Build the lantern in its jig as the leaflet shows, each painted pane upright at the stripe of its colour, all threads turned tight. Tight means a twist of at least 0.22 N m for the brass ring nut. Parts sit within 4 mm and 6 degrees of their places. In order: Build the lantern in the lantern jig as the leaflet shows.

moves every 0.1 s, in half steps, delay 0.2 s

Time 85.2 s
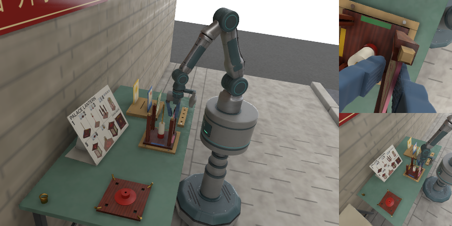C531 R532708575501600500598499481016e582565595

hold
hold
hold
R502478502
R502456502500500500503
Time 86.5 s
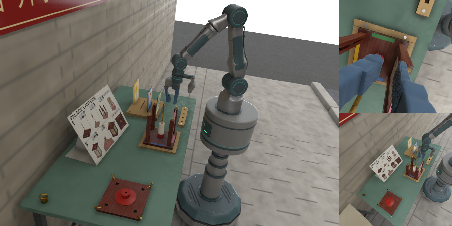C531 R526692593501600499598499481020e592561606

R467512614
R467512614
R467512614
R467512614
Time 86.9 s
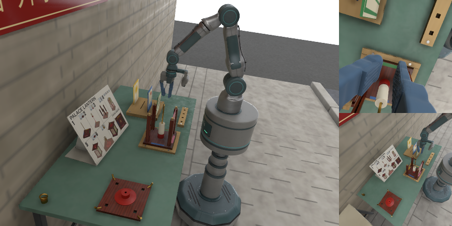C531 R519695617501600499598499481020e585563613

R468512610
R470510599
R478508578
R488506551
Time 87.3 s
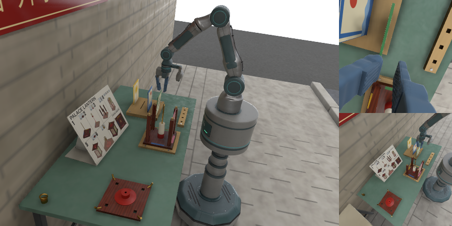C531 R511697640501600499598499481020e576567623

R496502523
R499498506502500502500
hold
R502498500
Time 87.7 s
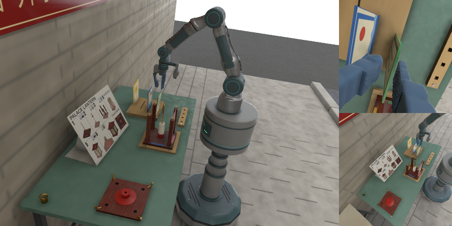C531 R509699649501600499598499481020e574569626

R504502499500500502497
R510516498501498506500
R514532497503498507495
R510552498503500506500
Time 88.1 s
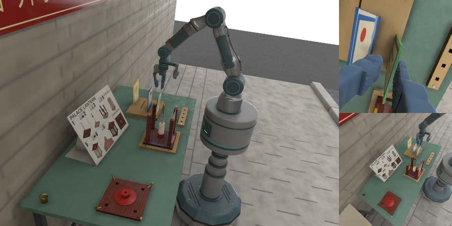C531 R509699649499600500598500481020e574569626

R502564500501500504495
R496550501
R496526501
R500508498
